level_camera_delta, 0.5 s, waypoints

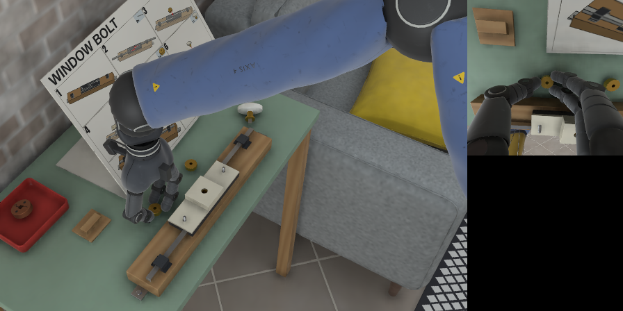R -154 970 668, -1 100 0, 52 1 86, 16, tips 0 -19 175, 15 20 177, -15 19 177. Base. Camera 992, 0 77 64, 100 0 0

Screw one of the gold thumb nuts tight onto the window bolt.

R501474499500499500484t500507498i500494499m500494498 B500500500
